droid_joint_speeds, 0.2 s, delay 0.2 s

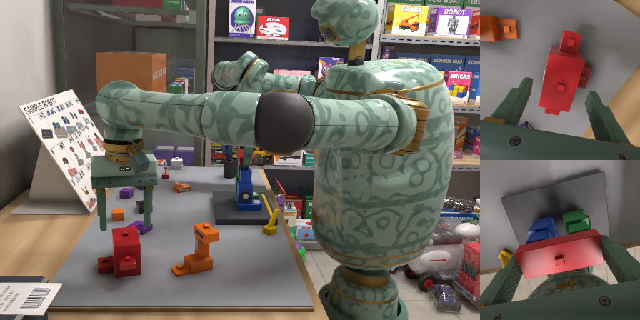R joints 106 17 -81 121 -120 119 64, 342 -21 157, 0 0 -100, 2 -100 0, 91. L joints 107 42 -98 79 -118 106 108, 584 281 101, 0 0 -100, 97 26 0, 66. Torso joints 273. Base. Camera 436 1020 416, -7 -97 -25, -100 6 5

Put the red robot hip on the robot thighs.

[-0.04, 0.00, -0.03, 0.02, -0.04, -0.03, 0.03, 0.26, 0.00, 0.00, 0.00, 0.00, 0.00, 0.00, 0.00, 0.40, 0.000, 0.000, 0.000, 0.00]
